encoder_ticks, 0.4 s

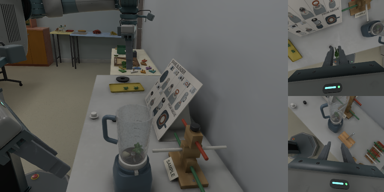R joints 104 80 -113 124 -85 52 -16, 512 -347 273, 28 41 -87, 83 -56 0, 44. L joints 99 39 -93 116 -86 89 84, 541 169 331, 4 1 -100, 13 -99 -1, 20. Torso joints 787. Base. Camera 709 -596 550, -12 90 -42, 99 15 6
3230,2961,762,3457,1076,2637,1867,44,3171,2497,985,3373,1075,3062,3008,20,787,0,0,2048

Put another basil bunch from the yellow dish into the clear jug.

3230,2962,761,3457,1077,2636,1866,44,3190,2299,1015,3207,1119,3084,3043,18,787,0,0,2048
